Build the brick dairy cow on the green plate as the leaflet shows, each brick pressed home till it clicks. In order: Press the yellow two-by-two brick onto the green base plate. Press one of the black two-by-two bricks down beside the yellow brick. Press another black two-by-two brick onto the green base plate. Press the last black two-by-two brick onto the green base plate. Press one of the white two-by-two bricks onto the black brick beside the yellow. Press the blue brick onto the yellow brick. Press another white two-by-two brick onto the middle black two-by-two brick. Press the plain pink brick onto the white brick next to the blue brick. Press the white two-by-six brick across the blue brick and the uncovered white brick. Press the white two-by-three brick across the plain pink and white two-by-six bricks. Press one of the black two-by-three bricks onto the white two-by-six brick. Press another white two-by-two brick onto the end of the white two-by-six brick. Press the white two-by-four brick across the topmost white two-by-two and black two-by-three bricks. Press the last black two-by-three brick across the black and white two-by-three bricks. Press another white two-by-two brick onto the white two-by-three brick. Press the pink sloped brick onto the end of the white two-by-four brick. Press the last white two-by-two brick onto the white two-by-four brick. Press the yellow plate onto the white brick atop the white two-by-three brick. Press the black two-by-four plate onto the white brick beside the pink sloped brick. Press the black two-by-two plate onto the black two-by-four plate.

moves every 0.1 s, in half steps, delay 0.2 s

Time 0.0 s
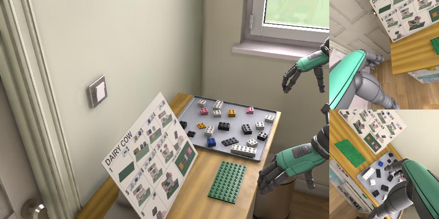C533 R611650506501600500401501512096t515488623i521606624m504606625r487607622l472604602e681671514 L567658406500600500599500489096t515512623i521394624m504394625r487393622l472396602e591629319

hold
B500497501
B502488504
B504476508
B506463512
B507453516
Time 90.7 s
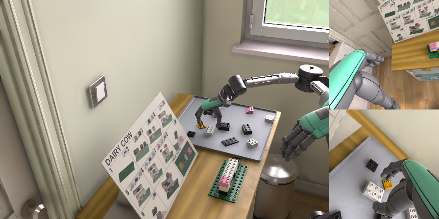C533 R538714551500600500407500536057t515511624i524583626m507582625r490540566l479539560e642674569 L581640417500600500600500502096t515512623i521394624m504394625r487393622l472396602e611630340

R500526500t500504500i500494500m500495500
R500516500t500504500i500494500m500495500
Rt500504500i500493500m500495500
Rt500505500i500493500m500495500
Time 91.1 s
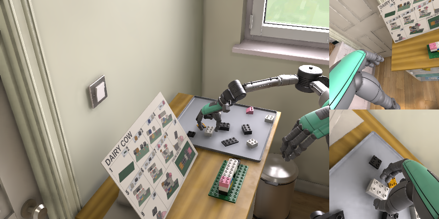C533 R538720551501600501407501537044t515517625i524577626m507576625r490540566l479539560e642674569 L581640417500600500600500502096t515512623i521394624m504394625r487393622l472396602e611630340

Rt500505500i500493500m500495500
Rt500505500i500493500m500495500
R500496500t500502500m500494500
R500482500t500500499i500498499m500494499
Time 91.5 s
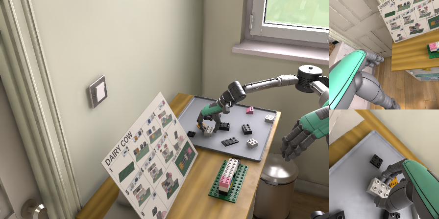C533 R538721551501600501407501537031t515523625i524568626m507569626r490540566l479539560e642674569 L581640417500600500600500502096t515512623i521394624m504394625r487393622l472396602e611630340

R501464496t501507499i499496499m500499499
R502448474t501513498i499495499m500499499r500501498l500501498
R504440448t501517496i499493498m499497498r500500497l501500497
R504446419t501514497m499495498r500500497l501500497
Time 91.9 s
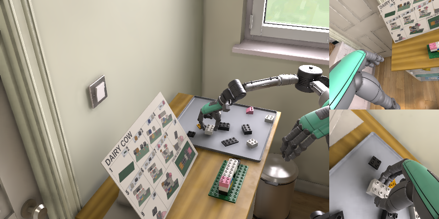C533 R538718550501600501407501537029t515521625i524565626m507565626r490540566l479539560e642674569 L581640417500600500600500502096t515512623i521394624m504394625r487393622l472396602e611630340

R504460402500502500500i499491498r500500497l501500498
R505474392t502512497i499491498m500494498r500500497l500500498e455430483
R505480388500502500500r500500497l500500498e448430476
R505482388498502500500
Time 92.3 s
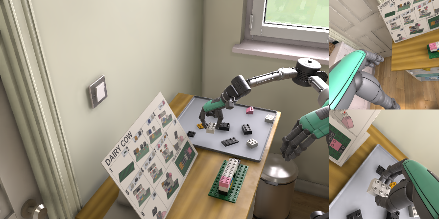C533 R538707536501600501407500537027t514524624i524566626m506567625r490540562l479539556e636664568 L581640417500600500600500502096t515512623i521394624m504394625r487393622l472396602e611630340

R505482388498502500500r500501497l500501498
R505480388498502500500
R505480388500502500500
R505480388m500495498r499501498l500501498e439440436
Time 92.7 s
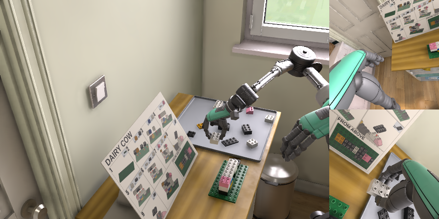C533 R539704514501600501408500539027t514524624i524565626m506566625r491540559l479540554e626649562 L581640417500600500600500502096t515512623i521394624m504394625r487393622l472396602e611630340

R507482389498502500500
R507484389
R505486390498502500500r500502499l500501499e441466427
R505498399e437494436
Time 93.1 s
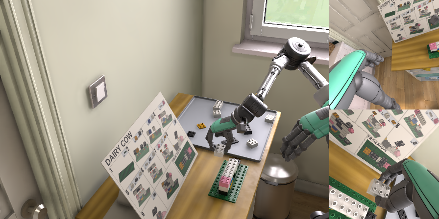C533 R541700491501600501409500541027t514524624i524565626m507566625r490541556l478541551e613636549 L581640417500600500600500502096t515512623i521394624m504394625r487393622l472396602e611630340

R506510413498502500500e438518449
R504524446e451534472
R502528476e467538492
R499520496e485524503
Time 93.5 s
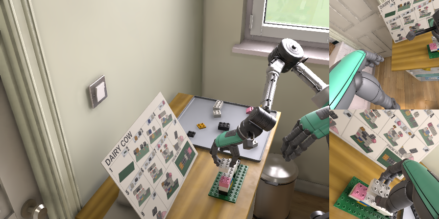C533 R542700471501600501409501542027t515524624i524565626m507566625r490543555l478542551e601633536 L581640417500600500600500502096t515512623i521394624m504394625r487393622l472396602e611630340

Re495510503
R502500500
hold
R500500500500502502500
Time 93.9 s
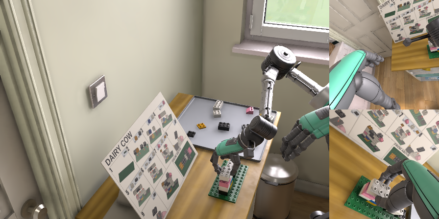C533 R542704467501600500409501542027t515524624i524565626m507566625r490543555l478542551e596638535 L581640417500600500600500502096t515512623i521394624m504394625r487393622l472396602e611630340

R500500500499506504500
R502502500497510503500
R504504501497508503500
R502504500500504502500
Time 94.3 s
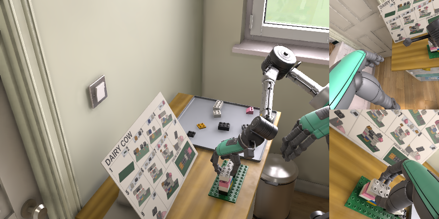C533 R542704467500600500410500544027t515524624i524565626m507566625r490543555l478542551e596638535 L581640417500600500600500502096t515512623i521394624m504394625r487393622l472396602e611630340

R500506500
R500508500
hold
hold
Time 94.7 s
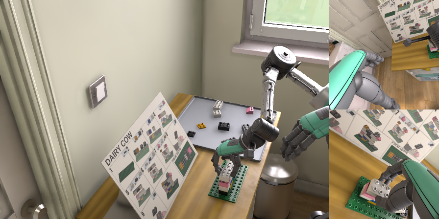C533 R542705467498600499412499547027t515524624i524565626m507566625r490543555l478542551e596638534 L581640417500600500600500502096t515512623i521394624m504394625r487393622l472396602e611630340

R502502500
hold
R500502500
R500498500
R500496500
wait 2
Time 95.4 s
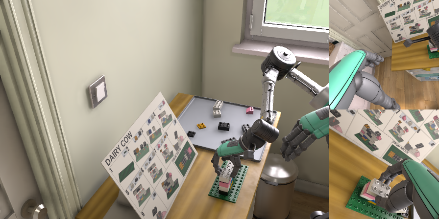C533 R542705467498600499412499547027t515524624i524565626m507566625r490543555l478542551e596638534 L581640417500600500600500502096t515512623i521394624m504394625r487393622l472396602e611630340

R502502499
R502506499
Rt503513498m499496499
hold
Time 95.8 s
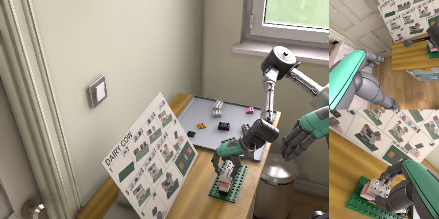C533 R542705467498600499412499547027t515524624i524565626m507566625r490543555l478542551e596638534 L581640417500600500600500502096t515512623i521394624m504394625r487393622l472396602e611630340

hold
R500512500t504520495i498488496m500492497r500500501l500500501
R500522500t504527492i497485495m500489496
R500530500t504527491
R500532502
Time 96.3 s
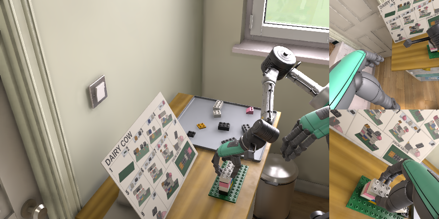C533 R542706467498600499412499547027t515524625i524565626m506566625r490543556l478542551e595638534 L581640417500600500600500502096t515512623i521394624m504394625r487393622l472396602e611630340

R501530502t503527491m499489496r500500499
hold
hold
R501514502t502514497i499493498m500494498
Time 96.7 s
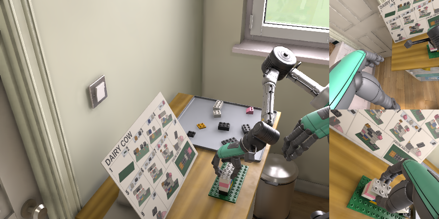C533 R542707467497600499412498547026t514525624i523564626m507566624r490543556l478542551e595638534 L582640417500600500600500502096t515512623i521394624m504394625r487393622l472396602e611629340

R501504502t501500500i500500501m501500500r500500501
R501502502t500499500i500501500m500501500
R501500502t500499500i500501500m500501500
R502482500t500499500i500502499m500502500
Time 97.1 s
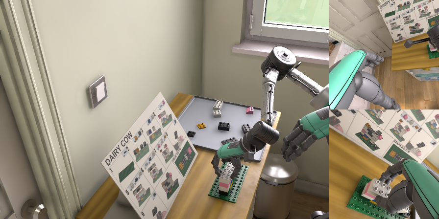C533 R542707467498600499412499547027t514524624i523565626m507566624r490543556l478542551e595638534 L581640417500600500600500502096t515512623i521394624m504394625r487393622l472396602e611630340

R501464506t500498500i500503500m500503500
R500456535500496500500t500492500i500511499m500508500r500499502l501498502e529498535
R503466568500494500500t501488501i500515500m500513501r500497504l500499503e545514564
R504482599500488500500t501492501r500497504l501498505e563536591
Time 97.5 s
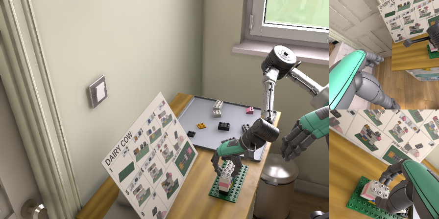C533 R542704468498600499412499547032t514521624i523568626m507569624r490543557l478542552e596637534 L581640417500600500600500502096t515512623i521394624m504394625r487393622l472396602e611630340

R508500615500482500500t501496500m500506500r500497504l500499503
R516512619500478498500r500500502l500500503
R522516616502478499500r500500502l500500502
R529516615502476500500r500500502
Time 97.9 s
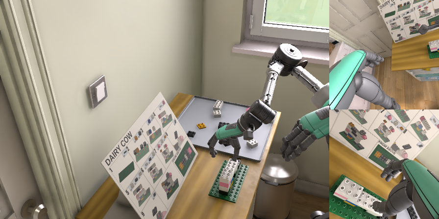C533 R543700485499600499408499540056t515511625i523582626m507581625r490539562l478540556e609643551 L581640417500600500600500502096t515512623i521394624m504394625r487393622l472396602e611630340

R535518615502476500500r500500502l501500501
R542518612500476498500l501500501
R546518609500478498500r500501501
R554518605502478499500r500501501l500499501e612618504
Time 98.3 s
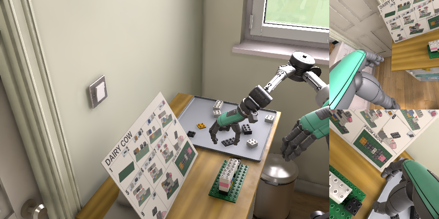C533 R549703508499600499403499523057t515511624i523583626m507582625r490539564l478540558e631661567 L581640417500600500600500502096t515512623i521394624m504394625r487393622l472396602e611630340

R560518602502476499500e610610487
R567520600502476499500r500500501e603596473
R572520597502478499500
R570522586502482499500
